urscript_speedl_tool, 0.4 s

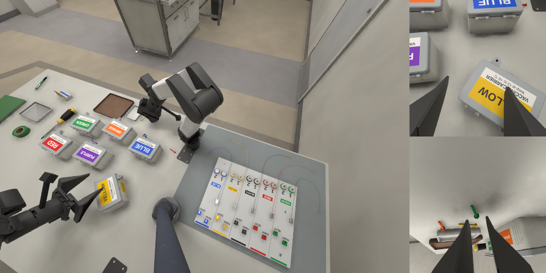R -270 602 434, -64 77 -2, 3 0 -100, 22. L -399 519 98, 36 71 60, 79 12 -61, 75. Camera 627, 0 88 48, 100 0 0

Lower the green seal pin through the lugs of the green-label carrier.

speedl(in_tool([0.018, -0.001, 0.022, 0.00, 0.01, 0.02]), a=5) # right
rq_move(179) # right
speedl(in_tool([0.000, 0.000, 0.000, 0.00, 0.00, 0.00]), a=5) # left
rq_move(0) # left
